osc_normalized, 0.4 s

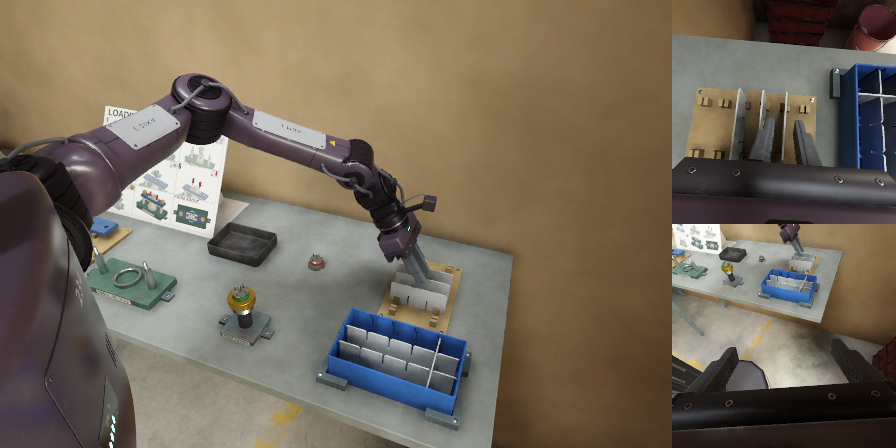R 363 -299 317, 26 78 -57, 95 -32 0, 110. L 666 284 110, 39 -37 -85, -69 -72 0, 22. Base. Camera 243 -303 735, 30 76 -58, 93 -37 0

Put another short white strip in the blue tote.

[0.000, 0.000, 0.000, 0.000, 0.000, 0.000, -1.00, -0.005, -0.008, -0.213, 0.000, 0.000, 0.000, 0.60, 0.000, 0.000, 0.000]
